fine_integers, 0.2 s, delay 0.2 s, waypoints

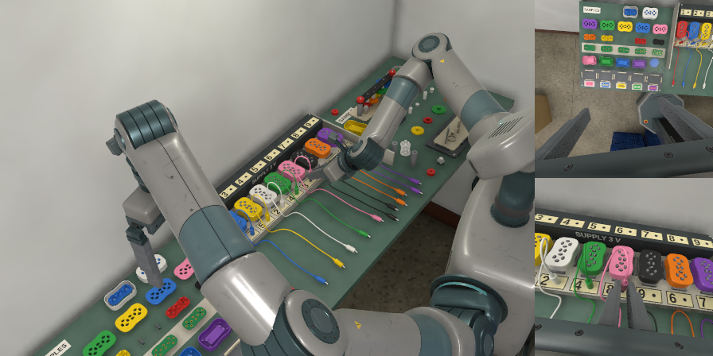R 602 -300 61, 69 -15 -71, -21 -98 0, 11. L 523 378 522, 0 0 -100, 0 -100 0, 128. Base. Camera 68 801 1264, 38 -60 -70, -88 -48 -7
60202,-29989,6110,28114,-3035,11620,1146,52319,37849,52216,-31413,8,36,12800,0,0,0

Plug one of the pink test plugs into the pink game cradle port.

60250,-29948,4090,28226,-3060,11444,46,52305,37895,52211,-31411,9,22,12800,57,-18,1
